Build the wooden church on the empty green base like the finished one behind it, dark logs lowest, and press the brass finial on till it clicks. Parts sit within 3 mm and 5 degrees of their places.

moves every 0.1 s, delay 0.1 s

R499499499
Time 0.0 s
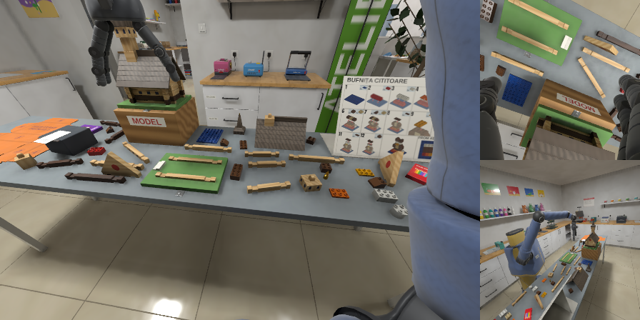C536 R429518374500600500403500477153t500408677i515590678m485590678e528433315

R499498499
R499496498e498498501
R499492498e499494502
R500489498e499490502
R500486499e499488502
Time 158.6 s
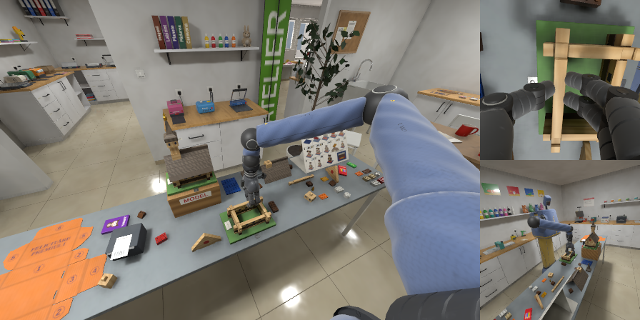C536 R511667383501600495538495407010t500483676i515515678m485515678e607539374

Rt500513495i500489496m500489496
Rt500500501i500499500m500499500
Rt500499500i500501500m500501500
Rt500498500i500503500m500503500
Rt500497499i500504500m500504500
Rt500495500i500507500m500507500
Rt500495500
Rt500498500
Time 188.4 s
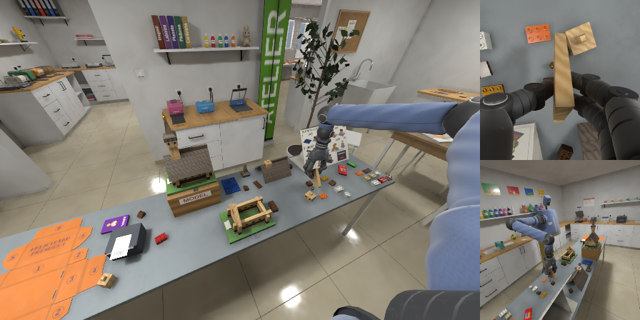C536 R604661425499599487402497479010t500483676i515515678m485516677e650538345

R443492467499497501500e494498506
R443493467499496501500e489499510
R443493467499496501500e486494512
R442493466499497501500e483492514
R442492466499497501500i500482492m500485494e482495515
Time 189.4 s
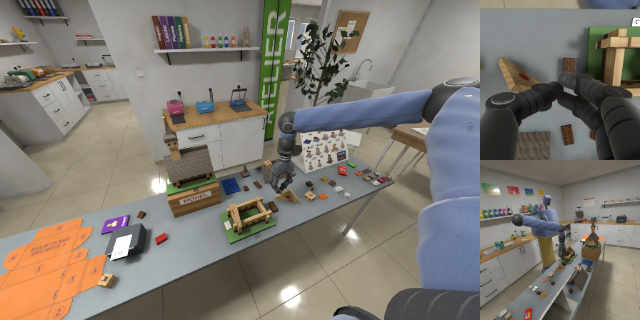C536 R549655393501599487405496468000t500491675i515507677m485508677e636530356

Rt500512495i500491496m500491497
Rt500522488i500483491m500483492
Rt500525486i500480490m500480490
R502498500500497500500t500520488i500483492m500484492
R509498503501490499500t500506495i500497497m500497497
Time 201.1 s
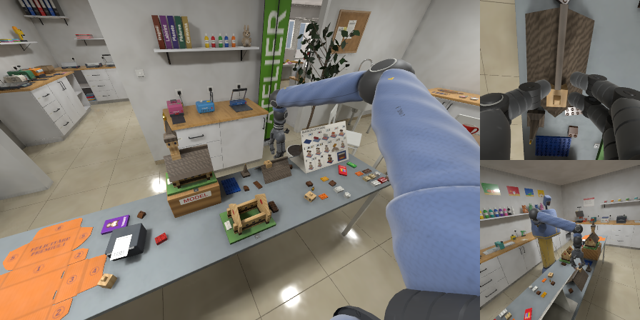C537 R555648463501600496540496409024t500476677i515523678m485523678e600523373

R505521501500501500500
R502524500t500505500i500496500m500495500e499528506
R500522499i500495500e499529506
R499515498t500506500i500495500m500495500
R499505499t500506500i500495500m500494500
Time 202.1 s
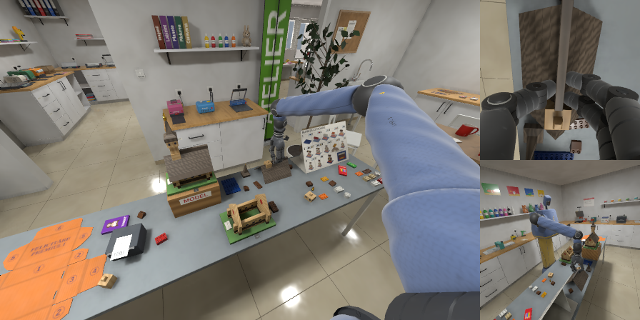C537 R557661464501600496539496408009t500484677i515516678m485515679e601533375

Rt500528484i500478490m500477489
hold
Rt500527485i500478490
hold
hold
hold
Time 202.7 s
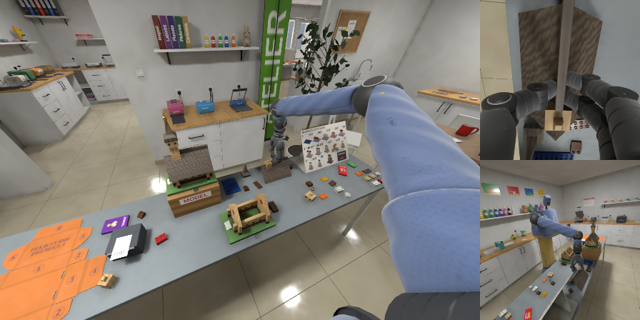C537 R557661463501600496539496408006t500486676i515515678m485514678e601533375

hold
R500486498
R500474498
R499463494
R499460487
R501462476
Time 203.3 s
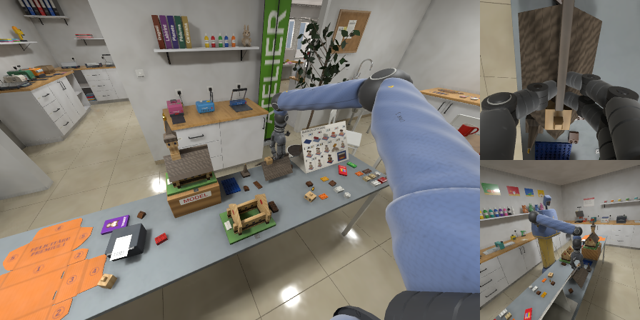C537 R557653462501600496539496408006t500486676i515515678m485514678e603528373

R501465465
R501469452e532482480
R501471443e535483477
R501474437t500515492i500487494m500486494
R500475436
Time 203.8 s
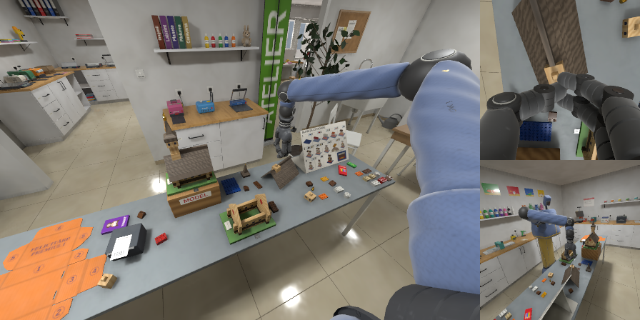C536 R557634440501600497539497408000t500497671i515506674m485506674e620517363

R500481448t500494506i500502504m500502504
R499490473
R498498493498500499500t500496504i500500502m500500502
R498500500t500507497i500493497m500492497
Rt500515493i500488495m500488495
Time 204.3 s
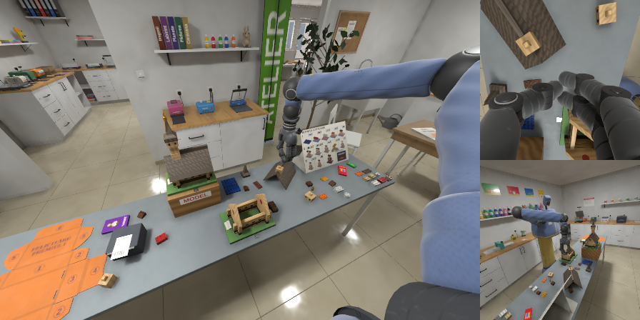C536 R557628424502600497539496408000t500492676i515508678m485507678e631514355

Rt500516492i500487494m500487494
Rt500511494i500491496m500491495
Rt500505498i500496499m500495498
Rt500502499i500498499m500497499
Rt500500499i500499500m500499500
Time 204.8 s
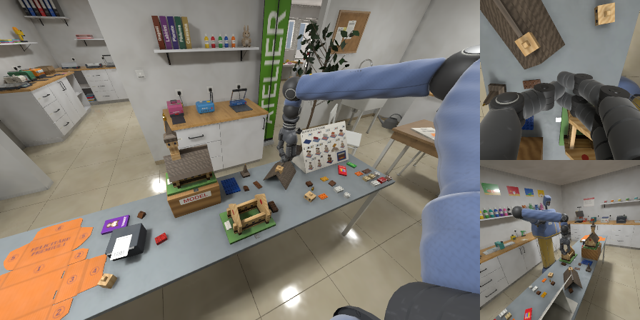C536 R557628423502600496539495408000t500495675i515505677m485505677e631514355

Rt500488504i500514505m500514505
Rt500458510i500545509m500545509
Rt500435508i500571504m500571504
R499498499t500430497i500567496m500567496
Rt500459493m500540492
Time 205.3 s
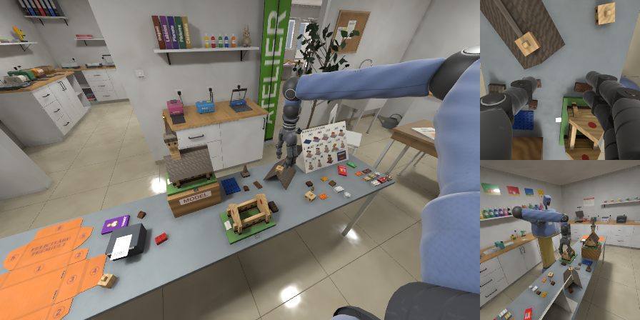C536 R557628423502600496539495408094t500443686i515559687m485559687e631514355

Rt500476492i500521493m500521493
Rt500488495
Ri500504498
R500499499t500504499i500495499m500495499
R500500502501499500500t500513500i500488500m500489500
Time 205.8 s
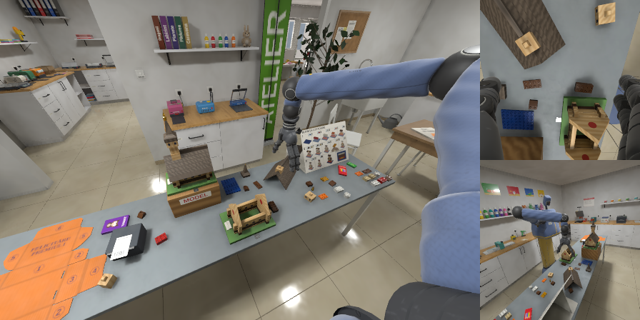C536 R557628424502600496539495408153t500407677i515590678m485590678e631514355

R501502505501498500500i500488500m500489500
R502503507500497500500t500510500i500489500m500489500
R503505510500496500500t500507500i500489500m500489500
R504506513500494500500t500506500i500489500m500489500
R505508516500492500500t500506500i500489500m500489500
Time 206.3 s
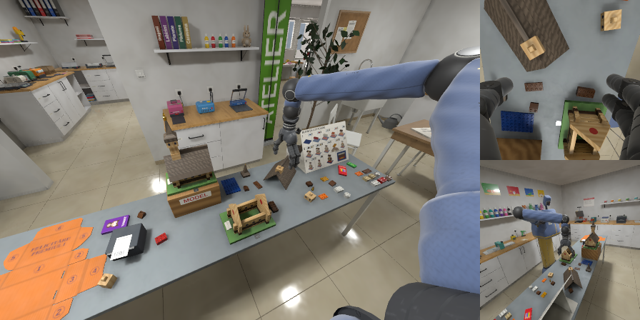C536 R558631428502600496544495410124t500425677i515571678m485571679e630515356

R506509519501490500500t500507500i500489500m500489500
R507510520501488500500t500507500i500489500m500489500
R508510521501486500500t500508500i500489500m500489500
R508511522500485500500t500509500i500489500m500489500
R507512523500485500500t500509500i500488500m500489500
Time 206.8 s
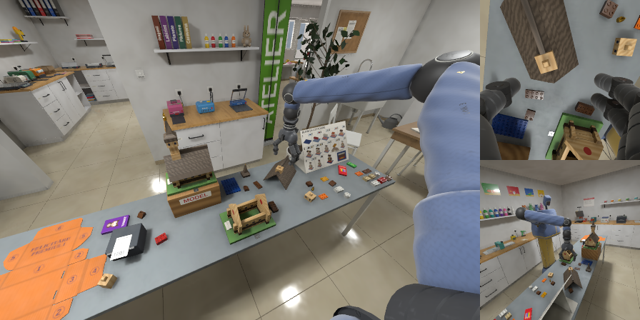C536 R563637439502600496562496422097t500435677i515554678m485554678e625517360

R507511522501486499500t500509500i500488500m500488500e484505511
R507510521501487499500t500509500i500488500m500488500e484503510
R506509519501488500500t500509500i500488500m500488500
R506510516501491500500t500510500i500488500m500487500
R505510513501493500500t500511500i500487500m500487500
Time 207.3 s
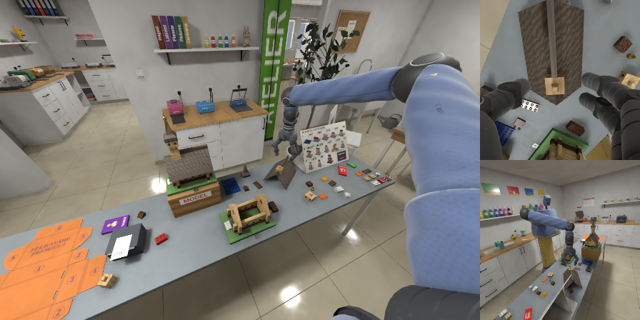C536 R567644450504600496579495439065t500449677i515536678m485537679e618519365

R503508509501495500500t500512500i500488500m500488500
R502507506501496500500t500513499i500494499m500494499
R501506503t500513499i500496499m500495499
R500504500500499500500t500513500i500498500
R499501499500499500500t500503499i500497499m500496499
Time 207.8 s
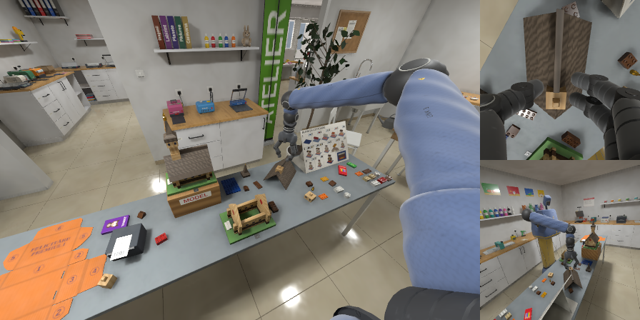C537 R568648455504600497584495445033t500468677i515524678m485524678e615522367

Rt500501500i500500501m500500501
Rt500503499i500498500m500499500
Rt500514497i500492498m500493498
Rt500504500i500499500m500501500
R499504499t500503499i500497499m500497499
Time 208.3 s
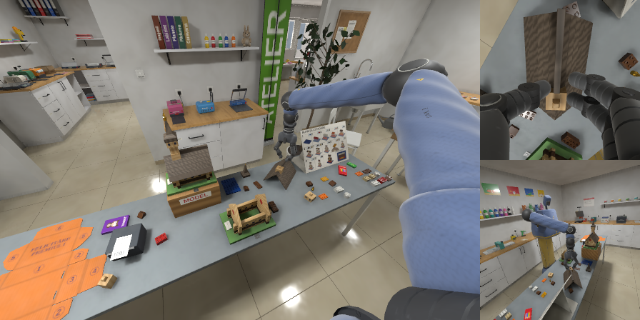C536 R568649455504600497584495446018t500479675i515519677m485519677e614522367

R499511500500500499500t500496502i500504501m500504501
R499519500
R498524500t500499501i500500501m500500501e497526507
R499523499t500504500i500496500m500496500e501528505
R500517499m500496500
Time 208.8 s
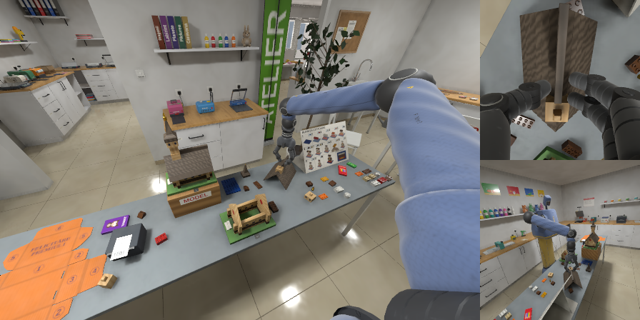C536 R568658455504600497584495446022t500476676i515521678m485521678e613528369

R500508499t500504500i500495500m500495500
Rt500504500i500496500m500496500
Rt500504500i500496500m500496500
Rt500504500i500495500m500495500
Rt500499500i500500501
Rt500502499i500498499m500499499
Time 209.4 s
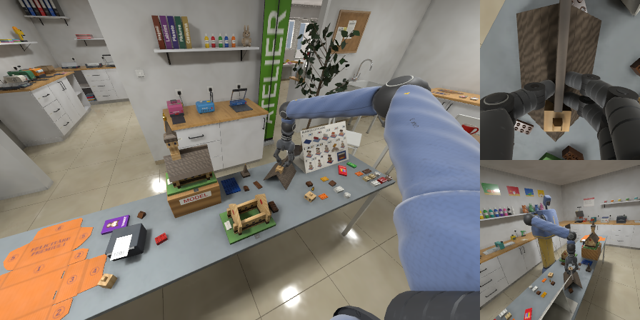C536 R568662455504600497584495446010t500482677i515515678m485515678e614532369

Rt500514494i500490495m500491496
Rt500524489i500483492m500484493
Rt500528485i500479490m500480490
R499491499t500526486
R499482499t500526486
R498474498t500526487i500479490m500480491
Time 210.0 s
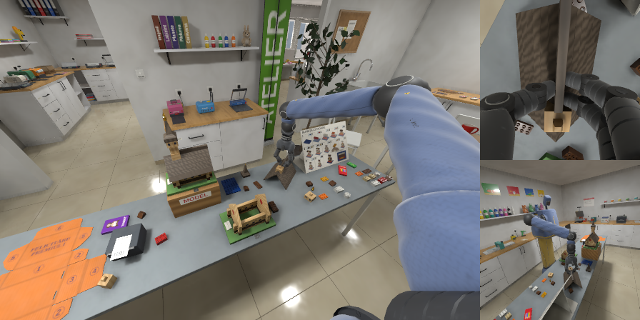C537 R568661455504600497584495446006t500485676i515513677m485513677e614532369

R497469496500501500500
R493467492500503500500
R488469488500504500500
R480473483500504500500
R474475478499506500500
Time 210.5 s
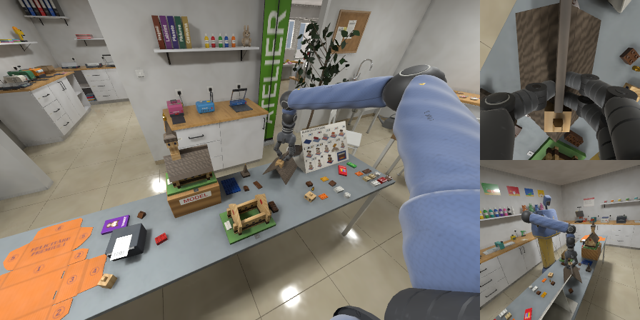C537 R566647453504600498582495443006t500485676i515513677m485513677e616525367

R469477473499507500500e497490499
R466478469500509500500e497490499
R464480467500510500500e496489499
R463481467499510500500e491482499
R462482467499511500500e489484501
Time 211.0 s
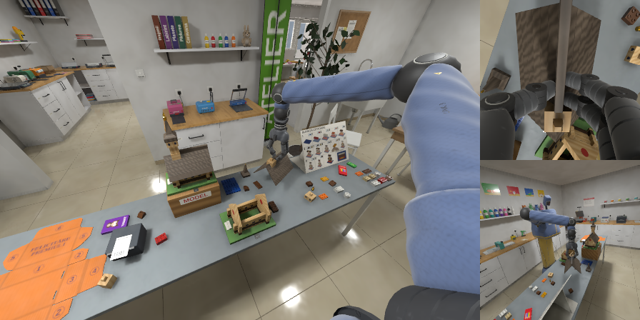C537 R552637441504600498575495433006t500485676i515513677m485513677e617518364

R461482467499511500500e491489501
R462482467499511501500e488483500
R463482467499511501500e487479499
R462481466500511500500e486484501
R462481466500511500500e487491503
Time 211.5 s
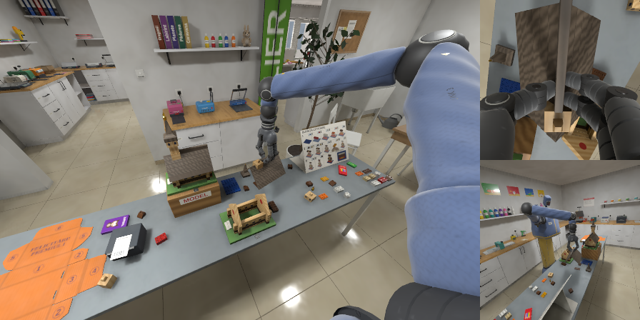C536 R530627422503600497558496419006t500485676i515513677m485513677e611507364

R462482466499510500500e484489503
R462482467499509501500e480478500
R464483468499507501500e481479499
R467483471499506500500e483487501
R474487477499504500500e487496503
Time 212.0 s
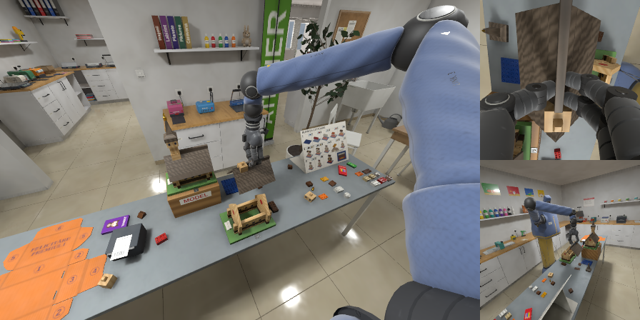C536 R511619405502600496544496410006t500485676i515513677m485513677e602498364

R482491484499503500500e492498503
R490495491e497500502
hold
R499498498
hold
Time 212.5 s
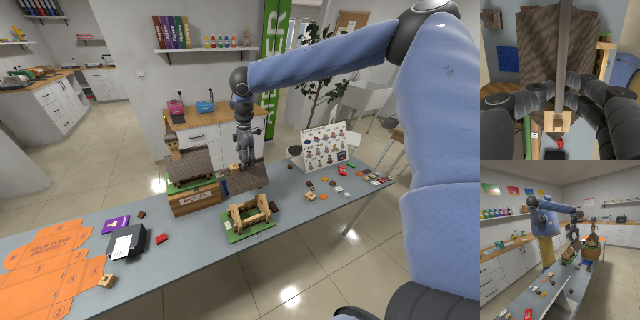C536 R503615398502600495539495408006t500485676i515513677m485513677e598495365

hold
R500499492
R503499484
R506500472
R508500462e517502494
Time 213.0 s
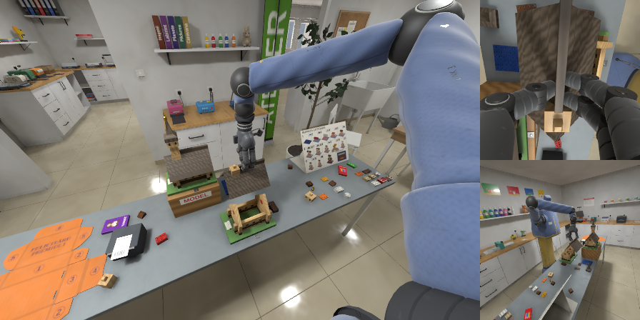C536 R504615395502600495539495408006t500485676i515513677m485513677e599495364

R509503460e516502494
R508505463499500500500e512505496
R506511469e510508499
R504517475
R503523482499500499500
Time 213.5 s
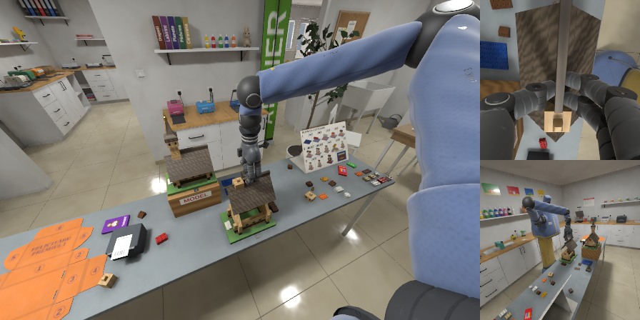C536 R508618377502600495539495408006t500485676i515513677m485513677e606496362

R502528488
R501526493
R500521497
R499512499
hold
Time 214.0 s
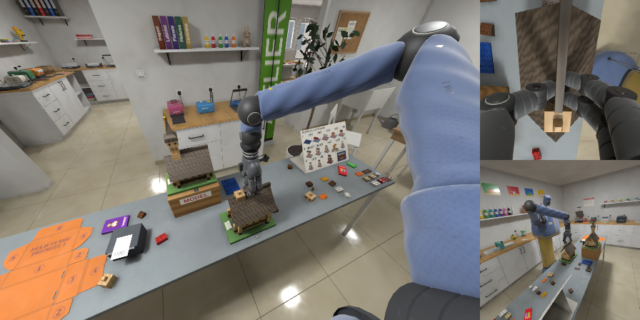C536 R509632372503600494539494408006t500485676i515513677m485513677e606505366

hold
hold
hold
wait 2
R499499499
Re501500499
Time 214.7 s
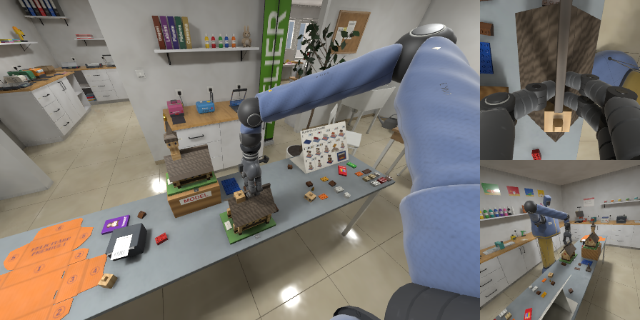C536 R509633372503600494539494408006t500485676i515513677m485513677e605506366

R499499499
hold
hold
R501498498
R502498498
R502498498
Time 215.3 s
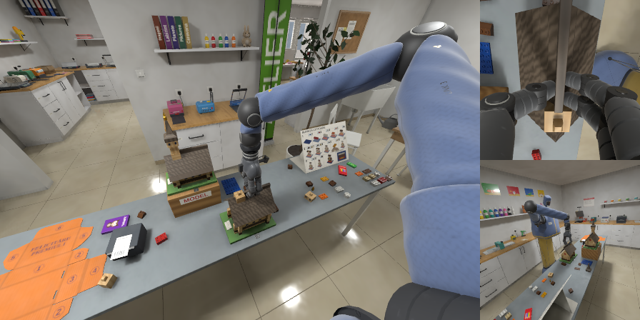C536 R509633372503600494539494408006t500485676i515513677m485513677e605505366

hold
hold
hold
R499500499
R499502499
R499504499
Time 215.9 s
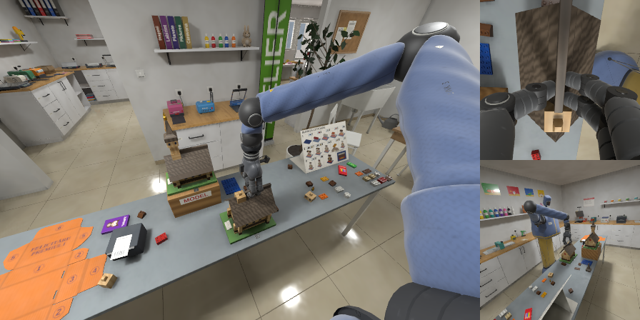C536 R510633372503600494539494408006t500485676i515513677m485513677e606505366

R499504499
R499504498
R499503498
R499504499
R499504499
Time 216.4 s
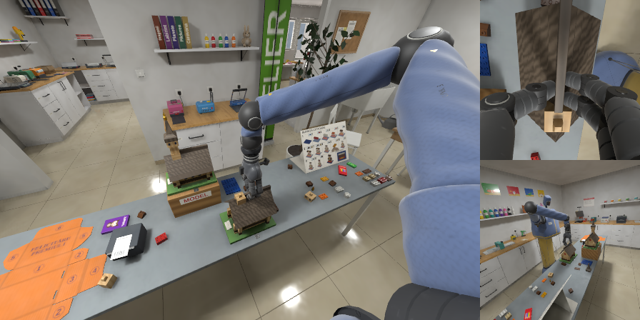C536 R510636371503600494539494408006t500485676i515513677m485513677e605507367

R499504499t500525488i500478490m500479490
R499504499
R500504499
R500504498
R499504498
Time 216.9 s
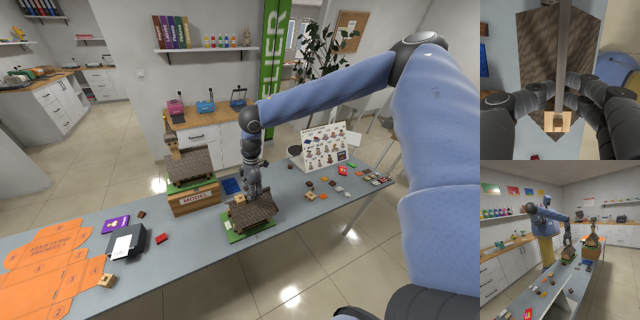C536 R510640372503600494539493408006t500485676i515513677m485513677e605509368

R499504499e500502501
R499504499
R499503499
R499498499
hold
